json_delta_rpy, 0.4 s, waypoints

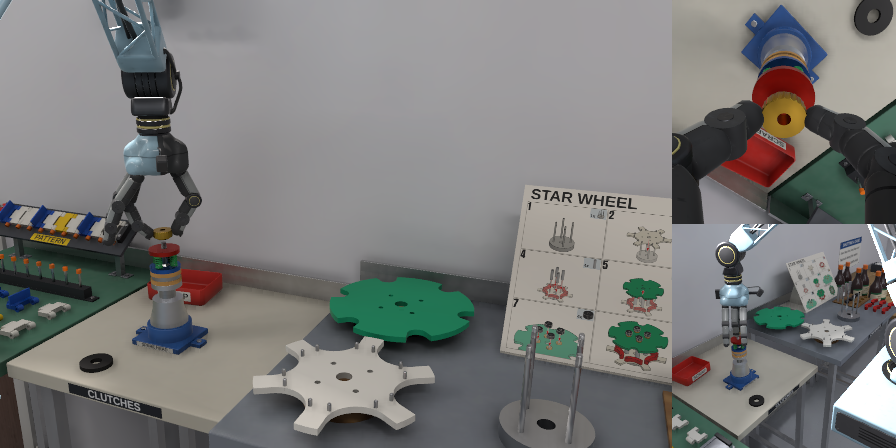R 671 39 235, 0 -1 -100, -65 76 -1, 29, tips 0 -28 175, 30 95 176, 0 25 178, -30 96 176. Base. Camera -260 -703 595, 88 37 -29, 39 -92 1

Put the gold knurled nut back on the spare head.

{"arm": {"position": {"x": -0.6, "y": 0.0, "z": -12.2}, "rotation": {"roll": 0.1, "pitch": 0.9, "yaw": -0.1}, "grip": 0.10, "thumb": {"thumb_x": 0.0, "thumb_y": 9.7, "thumb_z": -2.7}, "index": {"index_x": 0.0, "index_y": -0.4, "index_z": 0.2}, "middle": {"middle_x": 0.0, "middle_y": -15.0, "middle_z": -5.4}, "ring": {"ring_x": 0.0, "ring_y": -0.5, "ring_z": 0.2}}, "base": {"forward": -0.7, "left": 0.0, "turn_left": 0.0}}
